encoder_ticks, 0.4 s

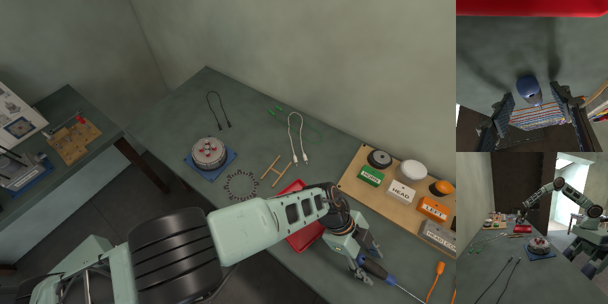R joints 37 52 13 81 -76 48 -70, 559 -475 30, 5 -71 -70, 100 7 0, 66. Torso joints 301. Base. Camera 316 -253 689, 35 41 -84, 66 -75 -9
2466,2638,2200,2967,1184,2590,1257,66,301,0,0,2048

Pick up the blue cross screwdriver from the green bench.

2467,2647,2198,2959,1182,2586,1253,65,301,0,0,2048
